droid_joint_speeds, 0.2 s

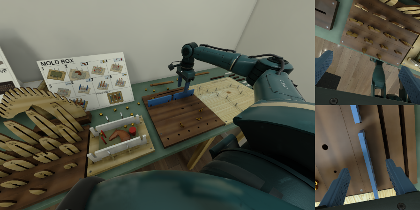R joints 90 68 -89 82 90 -91 -66, 481 -454 82, 0 1 -100, 99 -17 0, 60. L joints -25 135 36 91 130 -92 25, 438 325 298, 0 0 -100, 0 -100 0, 110. Torso joints 377. Base. Head -31 43. Camera 100 -43 441, 62 -38 -68, -52 -85 0

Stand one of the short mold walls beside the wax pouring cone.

[-0.17, -0.02, -0.03, -0.01, -0.04, 0.19, 0.00, 0.76, 0.00, 0.00, 0.00, 0.00, 0.00, 0.00, 0.00, 0.00, 0.000, 0.000, 0.000, 0.00, 0.00, 0.00]
